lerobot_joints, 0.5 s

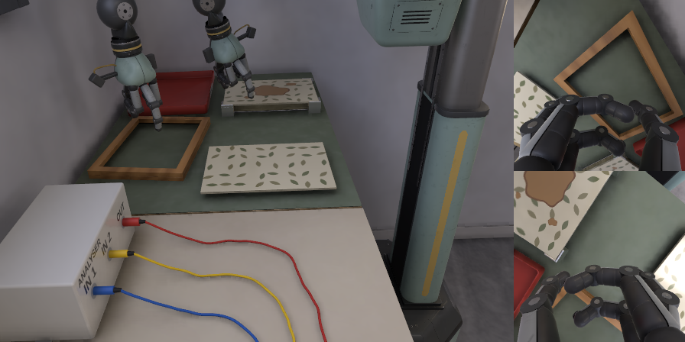R joints 111 -2 -118 92 -70 32 48, 443 8 119, -20 -15 -97, -66 75 2, 90, tips 0 -54 145, 23 -22 97, 0 53 147, -23 -22 97. L joints 105 20 -120 68 -73 25 -89, 637 190 121, -5 -2 -100, 69 -72 -3, 90, tips 0 55 145, 23 22 98, 0 -53 147, -23 22 98. Torso joints 760. Base. Camera 339 1045 497, 5 -85 -52, -100 -4 -4
{"right_j1.pos": 111.2, "right_j2.pos": -1.7, "right_j3.pos": -117.6, "right_j4.pos": 92.3, "right_j5.pos": -70.1, "right_j6.pos": 31.8, "right_j7.pos": 48.2, "right_grip.pos": 71, "right_thumb_x.pos": 0.0, "right_thumb_y.pos": -54.4, "right_thumb_z.pos": 145.0, "right_index_x.pos": 23.0, "right_index_y.pos": -21.7, "right_index_z.pos": 97.4, "right_middle_x.pos": 0.0, "right_middle_y.pos": 53.4, "right_middle_z.pos": 146.6, "right_ring_x.pos": -23.0, "right_ring_y.pos": -21.7, "right_ring_z.pos": 97.4, "left_j1.pos": 105.2, "left_j2.pos": 19.7, "left_j3.pos": -120.5, "left_j4.pos": 67.9, "left_j5.pos": -73.1, "left_j6.pos": 25.4, "left_j7.pos": -88.7, "left_grip.pos": 71, "left_thumb_x.pos": 0.0, "left_thumb_y.pos": 54.6, "left_thumb_z.pos": 144.9, "left_index_x.pos": 23.0, "left_index_y.pos": 21.5, "left_index_z.pos": 97.5, "left_middle_x.pos": 0.0, "left_middle_y.pos": -52.7, "left_middle_z.pos": 146.9, "left_ring_x.pos": -23.0, "left_ring_y.pos": 21.5, "left_ring_z.pos": 97.5, "t1.pos": 759.5, "forward.pos": 0.0, "left.pos": 0.0, "turn_left.pos": 0.0}

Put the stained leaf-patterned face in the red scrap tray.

{"right_j1.pos": 111.3, "right_j2.pos": -1.6, "right_j3.pos": -117.4, "right_j4.pos": 92.6, "right_j5.pos": -70.1, "right_j6.pos": 31.7, "right_j7.pos": 48.3, "right_grip.pos": 71, "right_thumb_x.pos": 0.0, "right_thumb_y.pos": -54.3, "right_thumb_z.pos": 144.4, "right_index_x.pos": 23.0, "right_index_y.pos": -21.8, "right_index_z.pos": 97.2, "right_middle_x.pos": 0.0, "right_middle_y.pos": 53.4, "right_middle_z.pos": 146.6, "right_ring_x.pos": -23.0, "right_ring_y.pos": -21.8, "right_ring_z.pos": 97.2, "left_j1.pos": 105.3, "left_j2.pos": 20.0, "left_j3.pos": -120.4, "left_j4.pos": 68.3, "left_j5.pos": -73.1, "left_j6.pos": 25.4, "left_j7.pos": -88.8, "left_grip.pos": 71, "left_thumb_x.pos": 0.0, "left_thumb_y.pos": 54.4, "left_thumb_z.pos": 145.0, "left_index_x.pos": 23.0, "left_index_y.pos": 21.4, "left_index_z.pos": 97.5, "left_middle_x.pos": 0.0, "left_middle_y.pos": -53.0, "left_middle_z.pos": 146.9, "left_ring_x.pos": -23.0, "left_ring_y.pos": 21.4, "left_ring_z.pos": 97.4, "t1.pos": 759.5, "forward.pos": -21.6, "left.pos": 10.4, "turn_left.pos": -7.5}
